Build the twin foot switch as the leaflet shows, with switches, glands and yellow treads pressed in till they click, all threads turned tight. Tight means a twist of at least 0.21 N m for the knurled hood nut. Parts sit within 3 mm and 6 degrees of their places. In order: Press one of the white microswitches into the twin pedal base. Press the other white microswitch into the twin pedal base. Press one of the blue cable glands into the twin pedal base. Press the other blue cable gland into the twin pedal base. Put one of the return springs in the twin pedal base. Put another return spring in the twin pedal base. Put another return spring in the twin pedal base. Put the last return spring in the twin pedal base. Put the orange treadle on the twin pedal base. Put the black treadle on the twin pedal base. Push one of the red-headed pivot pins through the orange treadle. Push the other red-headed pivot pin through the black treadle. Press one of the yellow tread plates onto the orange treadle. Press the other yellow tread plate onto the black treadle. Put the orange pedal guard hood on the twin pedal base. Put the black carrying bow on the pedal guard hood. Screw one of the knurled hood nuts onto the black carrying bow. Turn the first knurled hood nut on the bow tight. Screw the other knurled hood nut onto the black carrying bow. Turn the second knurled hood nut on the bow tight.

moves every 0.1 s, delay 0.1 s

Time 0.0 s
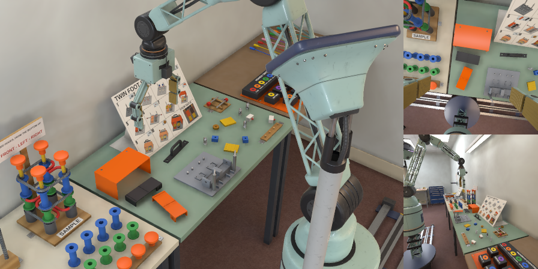C536 R469767641500600500557500582176e551621580

hold
R502495502
R505487506501500501460
R512481515502500503460
R521482526503500505460
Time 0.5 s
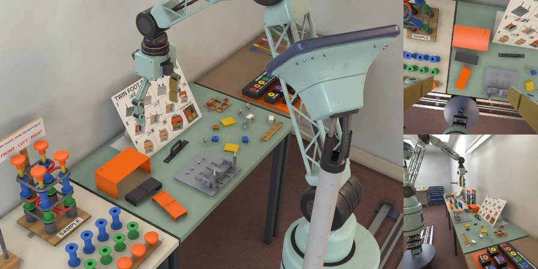C536 R472762644498600502557500582153e554620579

R529486536505501506460
R533490540506501507460
R534495542506501507460
R534499543507501507460
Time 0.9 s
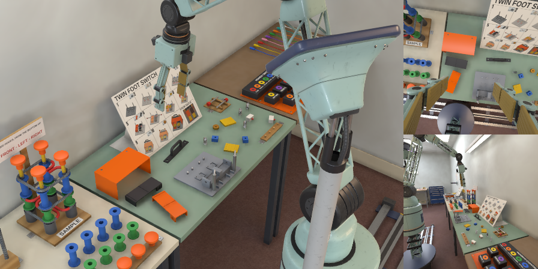C536 R485757660488599508558501581095e566617579

R534502544507500506460
R535503543507501506469
R534506543507501506500
R534508542508501507500
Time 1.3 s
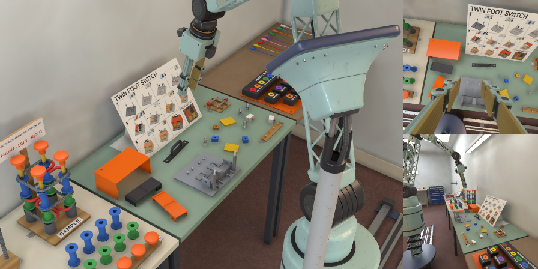C536 R497759676478597514558501581050e573616581

R534509542508501507500
R535511543507501506500
R534513543507501506500
R534514542507502506500
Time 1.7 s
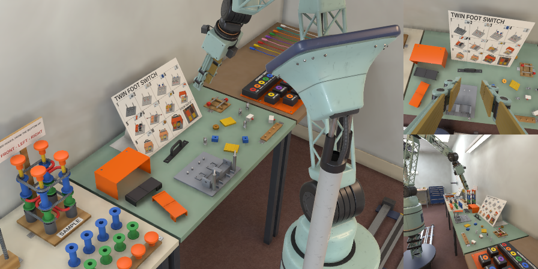C536 R512762694468592522558501581050e579616587

R533515541507502506500
R532517541507501506500
R533520542507501506500
R533521541507501506500
